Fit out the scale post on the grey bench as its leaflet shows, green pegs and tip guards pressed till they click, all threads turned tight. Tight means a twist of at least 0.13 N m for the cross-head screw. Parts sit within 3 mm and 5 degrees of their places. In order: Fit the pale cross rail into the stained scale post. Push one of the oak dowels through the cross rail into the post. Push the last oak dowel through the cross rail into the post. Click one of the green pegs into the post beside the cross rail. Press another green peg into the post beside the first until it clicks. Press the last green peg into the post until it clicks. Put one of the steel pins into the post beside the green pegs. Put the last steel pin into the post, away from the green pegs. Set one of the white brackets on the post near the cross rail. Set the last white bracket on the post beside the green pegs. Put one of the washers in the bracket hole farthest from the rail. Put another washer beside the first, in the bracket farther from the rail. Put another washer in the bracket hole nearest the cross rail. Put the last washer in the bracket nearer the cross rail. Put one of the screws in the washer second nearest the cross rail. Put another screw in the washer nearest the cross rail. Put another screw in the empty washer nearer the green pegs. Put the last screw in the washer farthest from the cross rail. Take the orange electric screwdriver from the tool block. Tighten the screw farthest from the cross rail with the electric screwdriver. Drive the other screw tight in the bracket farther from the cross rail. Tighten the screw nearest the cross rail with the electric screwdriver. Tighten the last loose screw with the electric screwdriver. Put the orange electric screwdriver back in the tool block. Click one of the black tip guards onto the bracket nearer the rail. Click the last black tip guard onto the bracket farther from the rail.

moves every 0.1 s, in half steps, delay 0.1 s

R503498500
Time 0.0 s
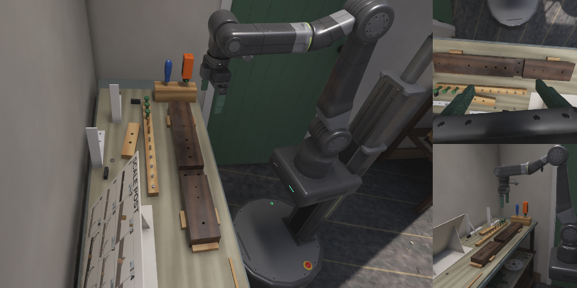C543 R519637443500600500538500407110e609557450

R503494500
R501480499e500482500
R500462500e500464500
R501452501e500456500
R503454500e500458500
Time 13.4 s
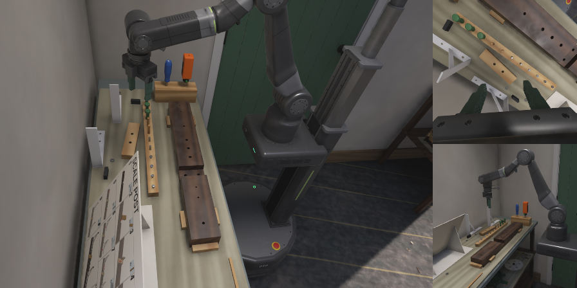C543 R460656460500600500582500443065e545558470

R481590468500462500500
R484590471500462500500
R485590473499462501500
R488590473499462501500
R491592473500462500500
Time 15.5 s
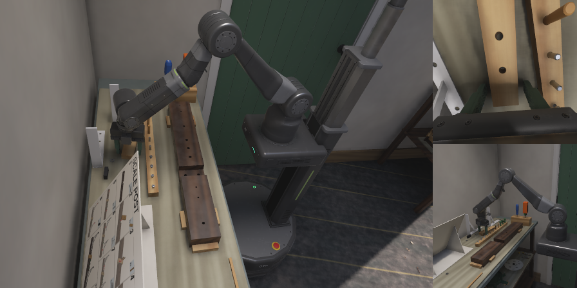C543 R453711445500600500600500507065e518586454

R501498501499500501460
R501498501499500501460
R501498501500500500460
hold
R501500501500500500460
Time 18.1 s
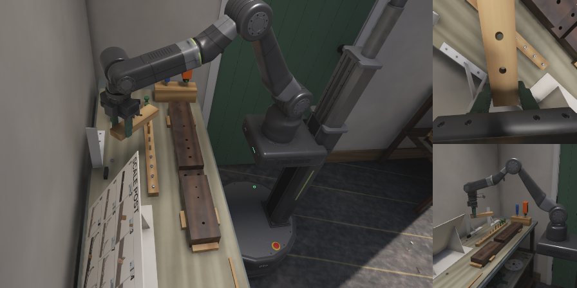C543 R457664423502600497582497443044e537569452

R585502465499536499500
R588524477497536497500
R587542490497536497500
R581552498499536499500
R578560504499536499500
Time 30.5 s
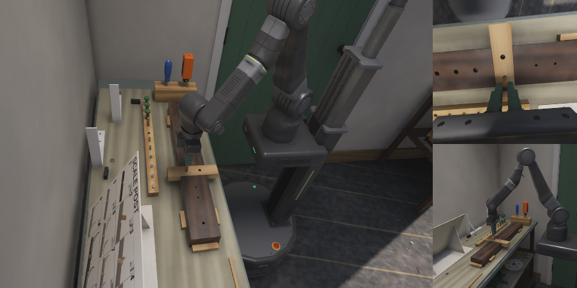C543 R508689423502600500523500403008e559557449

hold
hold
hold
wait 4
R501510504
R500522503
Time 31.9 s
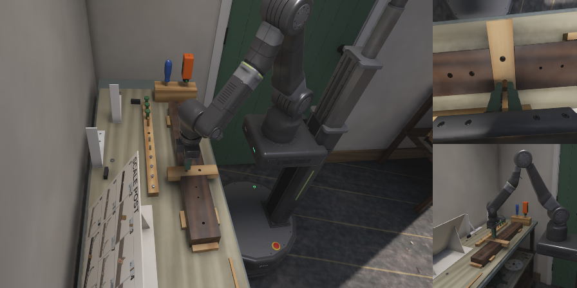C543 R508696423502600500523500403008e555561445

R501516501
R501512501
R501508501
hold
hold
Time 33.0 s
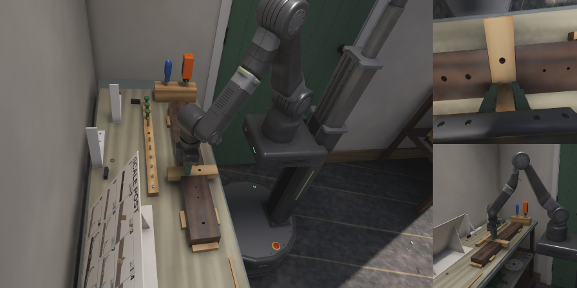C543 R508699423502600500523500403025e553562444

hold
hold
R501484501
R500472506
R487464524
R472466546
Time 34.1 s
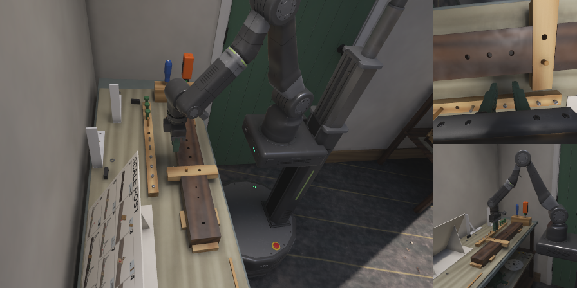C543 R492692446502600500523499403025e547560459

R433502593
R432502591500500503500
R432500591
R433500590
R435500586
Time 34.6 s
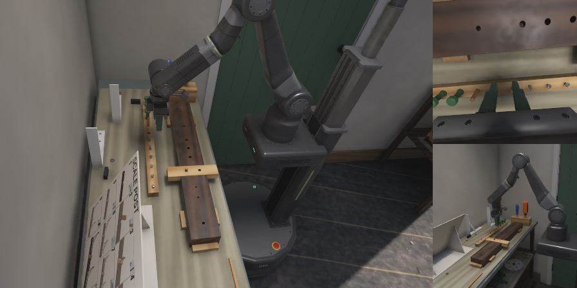C543 R473692471501600499523499403025e535565471

R447500572501500501500
R462502553
R481508526
R494510508
hold
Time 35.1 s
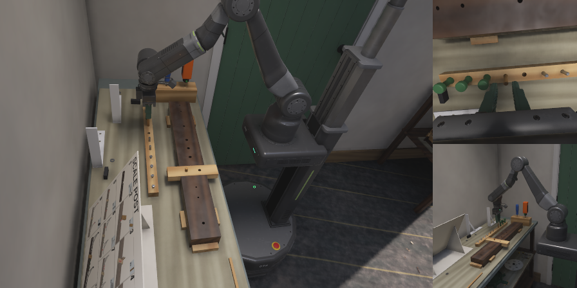C543 R464694483501600500523500403025e529568476

hold
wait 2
R501500499
R503500497
hold
hold
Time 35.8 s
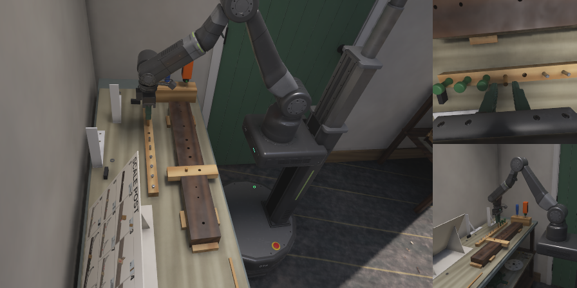C543 R464694482500600500523500403025e528569476

hold
R503508500
R504518499
R504520499
R501514499
hold
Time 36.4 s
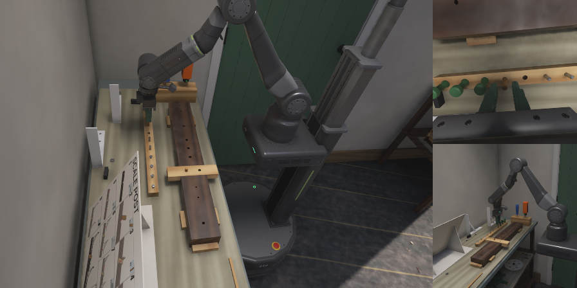C543 R465698482500600500523500403025e527570476

hold
R503498500501500501474
hold
hold
hold
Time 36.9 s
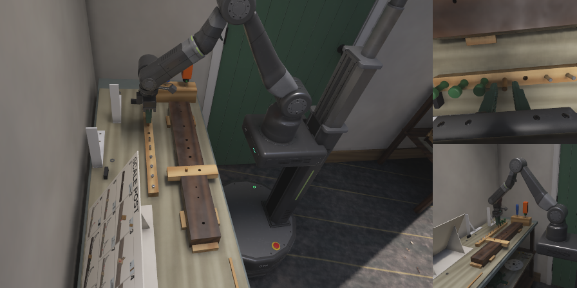C543 R465698482500600501523501403024e526571475

hold
hold
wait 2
R503482500
R504464499
R516456485
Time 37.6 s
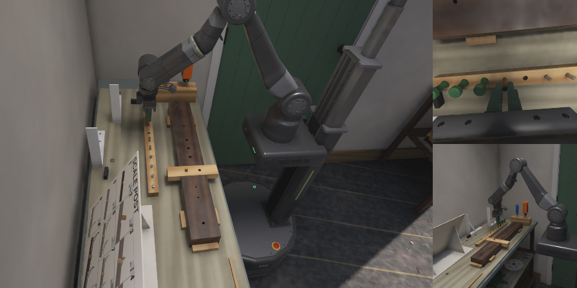C543 R465697482500600501523501403008e527570475

R532462467
R551468446
R566474433
R573480426
R573486423499500499500
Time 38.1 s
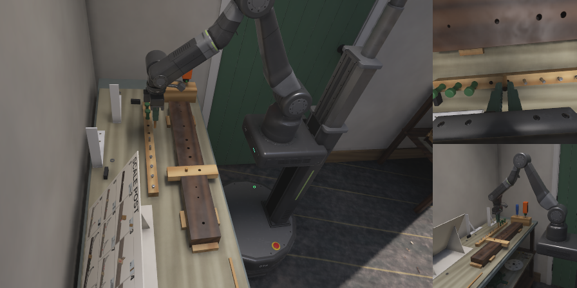C543 R475688472499600501523501403008e539562471

R573490423
R575490425
R577492425
R576494426
R575496425
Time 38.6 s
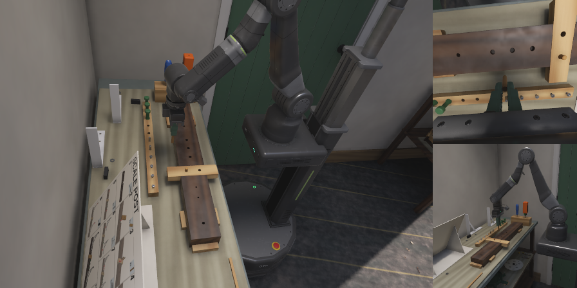C543 R496685449500600501522501403008e555555461

R576496426
R576496426
R572496430
R560500444
R542504460
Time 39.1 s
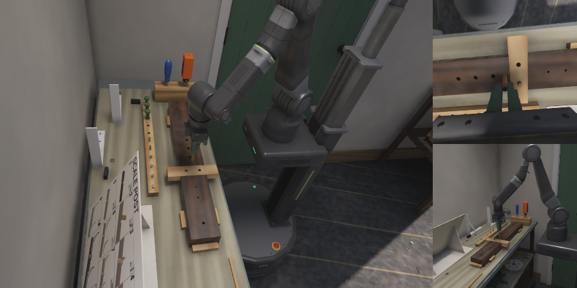C543 R514684431500600501523501403008e565552456

R522508479
R507510493
R501508501
R500502503
hold
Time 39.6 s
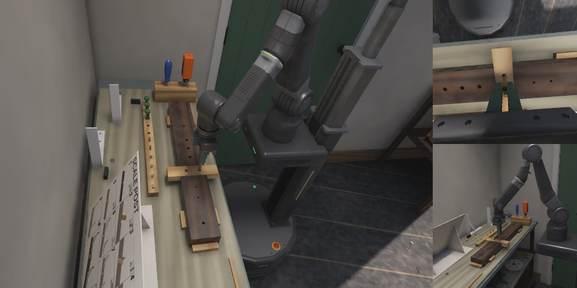C543 R520687425500600500523500403008e567553452

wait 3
R500498503
hold
R501500504
hold
hold
R501500501
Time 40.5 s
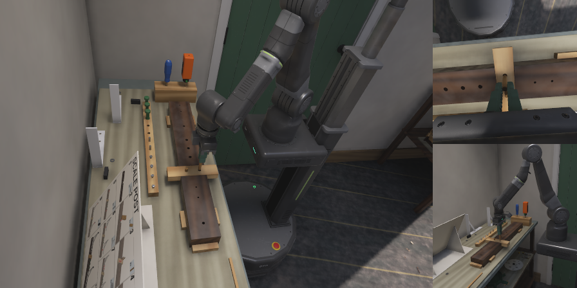C543 R520687426500600500523500403008e567553452

R504504502
R504504502
R501504501
R500504503
R501506501
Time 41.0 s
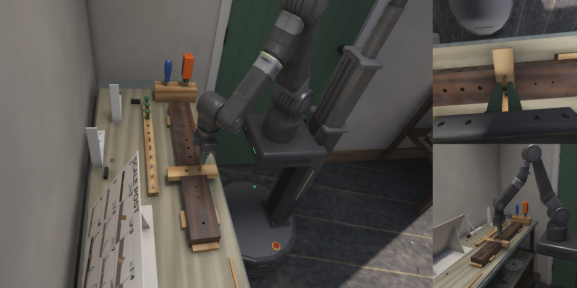C543 R520688426500600500523500403008e566553452

R501508501
R501510501
hold
hold
hold
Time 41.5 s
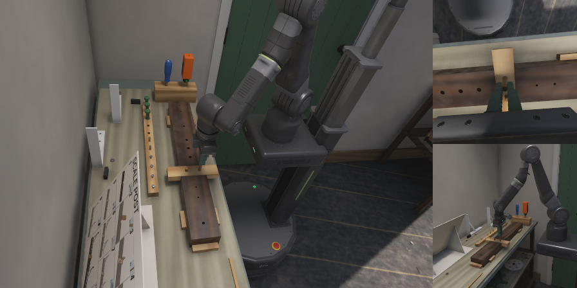C543 R520690426500600500523500403008e565554451

R501512501
R500524500
R500522500
R501516501
R500514503499500501500
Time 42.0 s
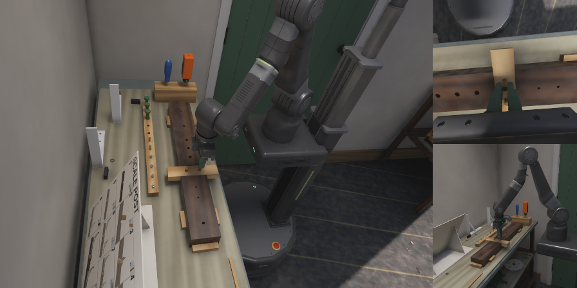C543 R520694426500600500523500403008e562556448

R500514503
R501516501
R501516501
R501514501
R501508501
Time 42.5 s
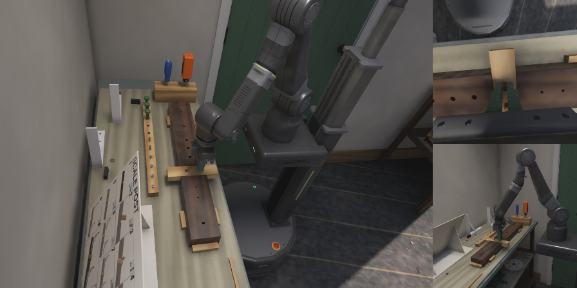C543 R520698426500600500523500403008e560558445

R501504501
hold
hold
R501502501500500500517
hold
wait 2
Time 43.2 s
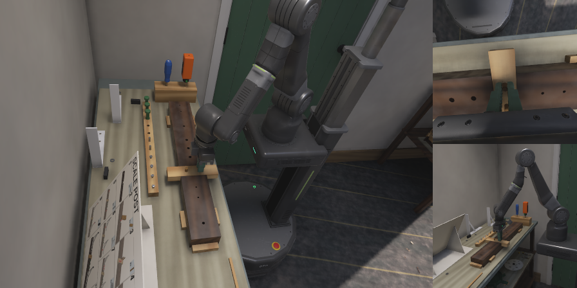C543 R520699426500600500522500403018e560559445

hold
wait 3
R501486501
R500472506
R487468518
R472472534
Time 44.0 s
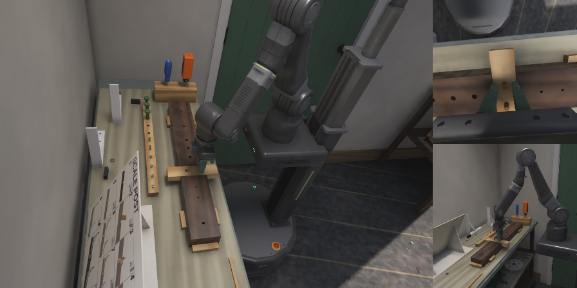C543 R520696426500600500523500403025e561557446

R452480554
R438488569500500500510
R432494577
R432496580
R430498580
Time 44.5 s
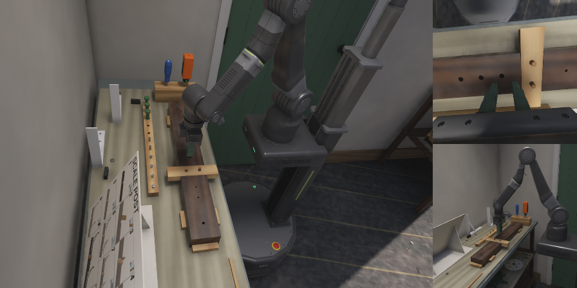C543 R507692440500600500523500403025e556556456

R432502580
R434502581
R432500580
R434502581
R435502580
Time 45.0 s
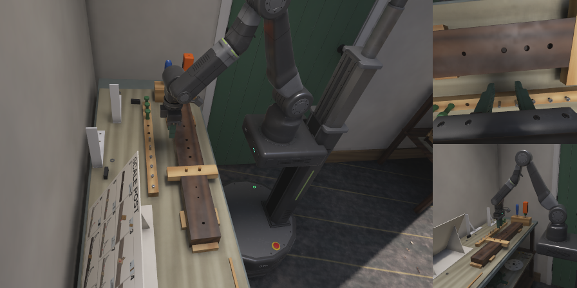C543 R488692462500600499523499403035e544560466

R437500581
R435498580
R437496581
R438496577
R450498563
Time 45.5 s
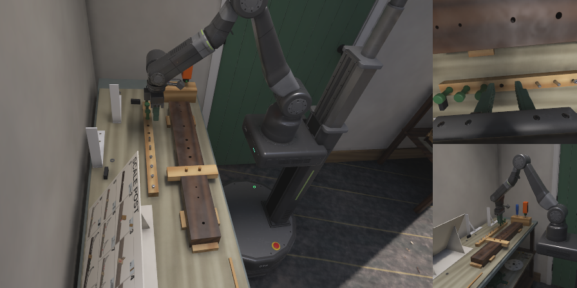C543 R468692486500600500523500403035e531567479

R466502546
R485506522
R497510506
R501506499
hold
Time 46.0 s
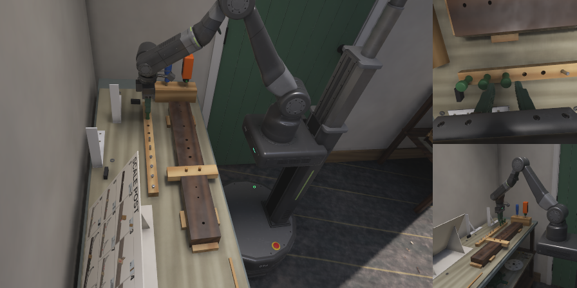C543 R462694494500600500523500403035e527570482

hold
hold
hold
R503498497
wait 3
R501512499
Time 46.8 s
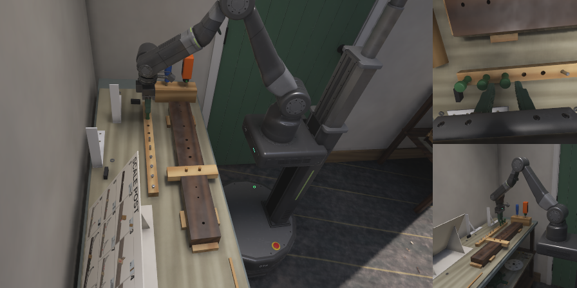C543 R462694493500600500523500403035e527570482

R503524497
R504526499
R503518500
R503510500
hold
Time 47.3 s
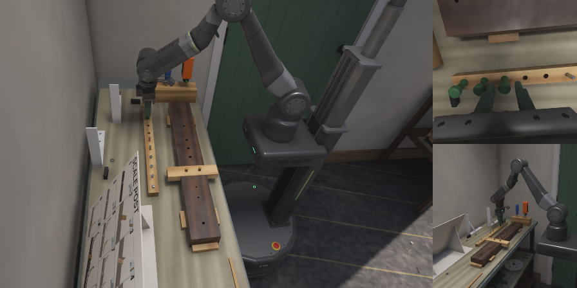C543 R462699493500600500523500403035e524572481

hold
R500498500500500500464
hold
hold
R503498500
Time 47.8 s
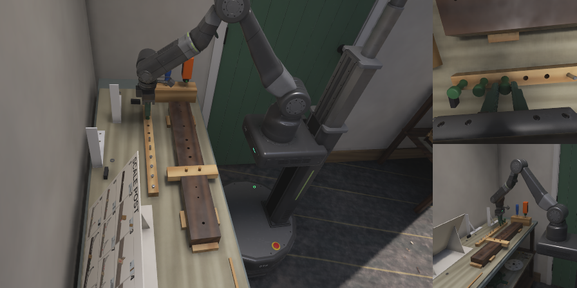C543 R462699493500600500523500403020e524572481

hold
hold
R503482500
R504466496
R519458482
R535460464
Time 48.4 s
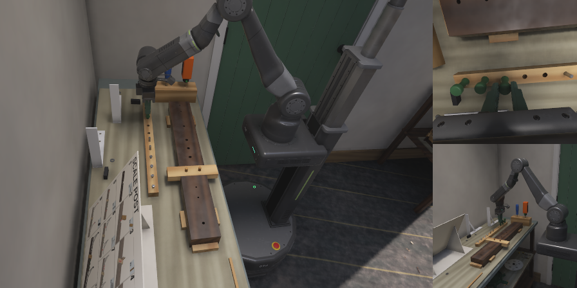C543 R462696493500600500523500403020e526570482

R553464442
R569472427
R576480420
R578486419
R576492418
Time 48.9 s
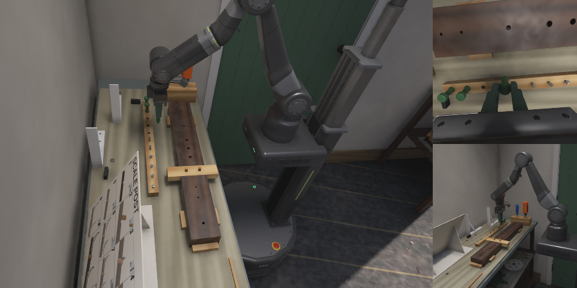C543 R479687475499600500523500403020e542559472

R578494419
R578496419
R576496418
R575494416
R572496422
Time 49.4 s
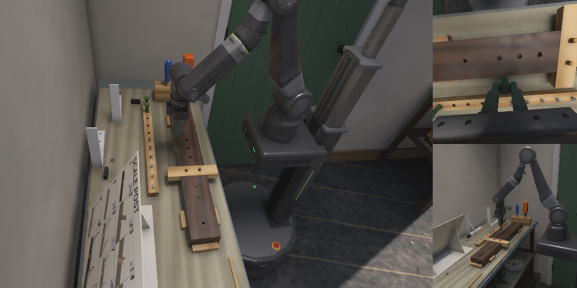C543 R497686455500600500523501403020e553555465

R557498435
R543502452
R523506475
R507510493
hold
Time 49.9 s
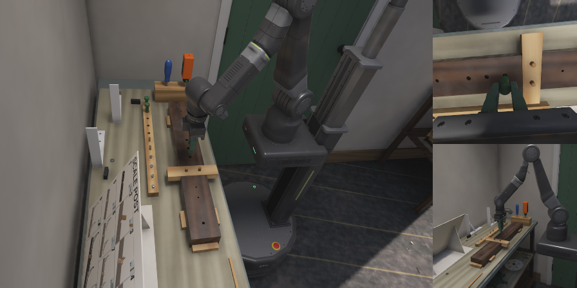C543 R510687440500600500523500403020e561553458

R499502501
R501500501
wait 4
R500500503
hold
hold
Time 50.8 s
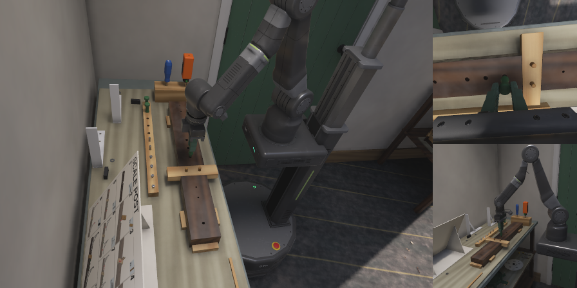C543 R510688440500600500523500403020e560553458

hold
R503502503
R503506503
R501508501
R501506501
R501506501
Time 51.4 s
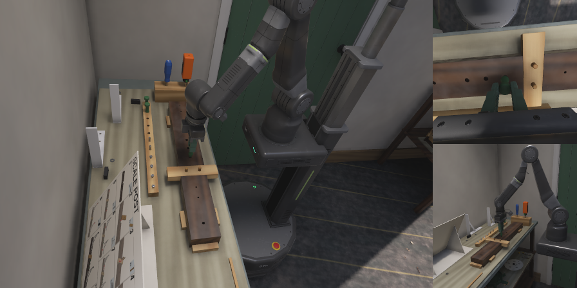C543 R510689440500600500523500403020e560554457

R501508501
R501508501
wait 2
R501500501
R501494501
R501488501
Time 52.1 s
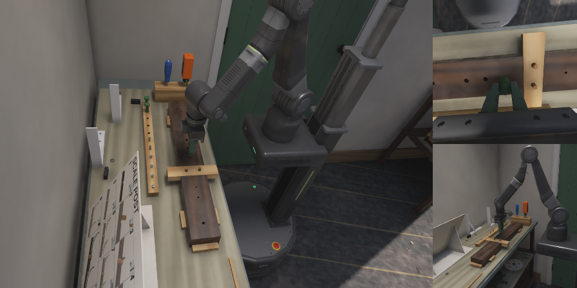C543 R510689440500600500523500403020e559554457

R501486501
hold
hold
hold
R500504500
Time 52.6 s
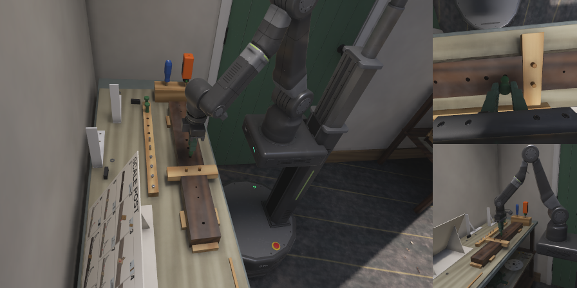C543 R510688440500600500523500403020e561553458

R500506500500500497500
R500506500
R501504501
R501504501
R501506501
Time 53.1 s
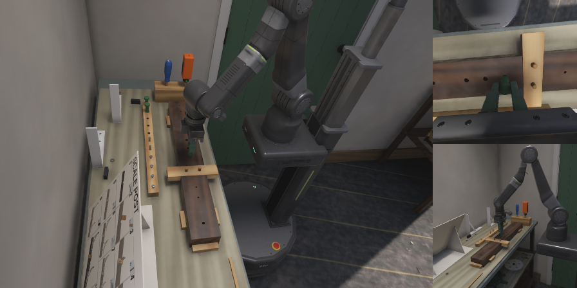C543 R510689440501600500523500403020e559554457

R501508501
R501508501
hold
hold
hold
R501510501
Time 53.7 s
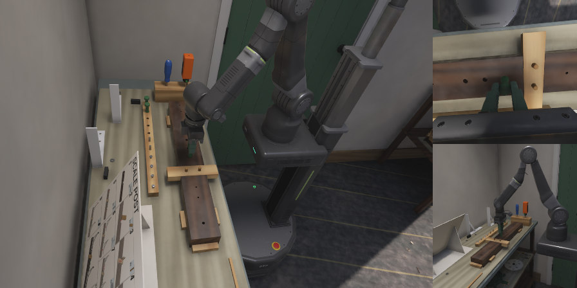C543 R510690440501600500523500403020e558555456

R501518501
R501520501
R501520501
R501518501
hold
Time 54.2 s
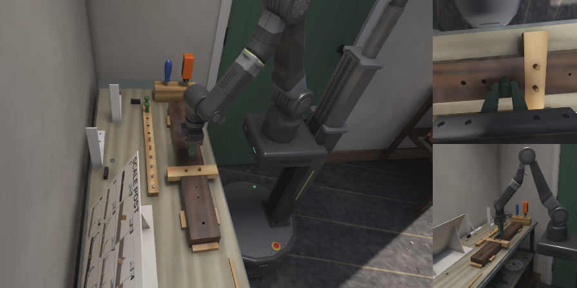C543 R510693440501600500523500403020e556556455

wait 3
R501506501
R501502501
R501498501
R501496501
hold
hold
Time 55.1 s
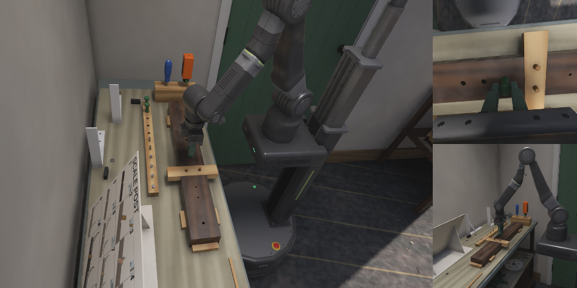C543 R510693440501600500523500403020e556556455

R501498501500500500514
hold
R501500501
hold
hold
hold
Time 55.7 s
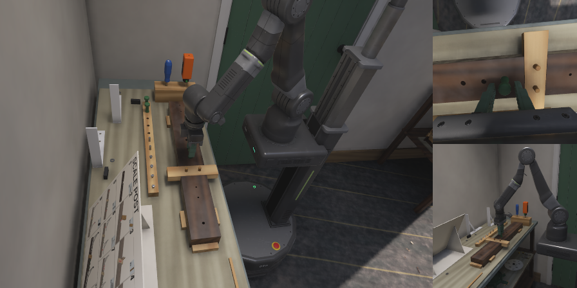C543 R510693440501600500523500403034e556556455

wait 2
R501482501
R498464504
R488462519
R473474539
R454484559
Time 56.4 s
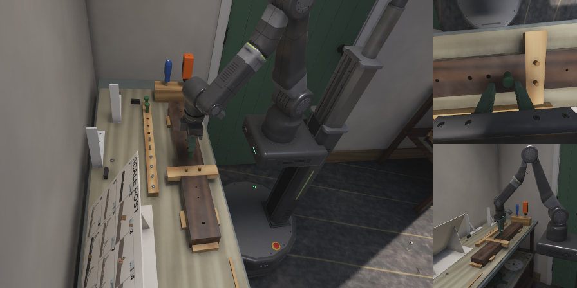C543 R507687444501600500523500403034e559553460

R441494577
R436502587
R435508588
R435510588
R435512588501500501500
